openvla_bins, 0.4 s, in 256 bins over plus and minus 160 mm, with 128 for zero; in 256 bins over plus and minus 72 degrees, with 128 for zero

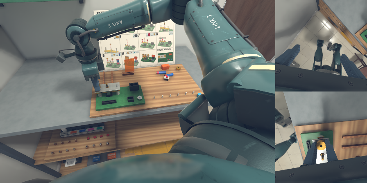R -166 -25 511, 0 69 72, -30 -69 66, 23. L -360 22 121, 0 70 72, 76 -46 45, 110. Base. Head -40 46. Camera 442, 0 -70 -72

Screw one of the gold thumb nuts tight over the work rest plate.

128 128 128 128 127 128 76 128 128 128 128 128 128 255 128 128 128 128 128
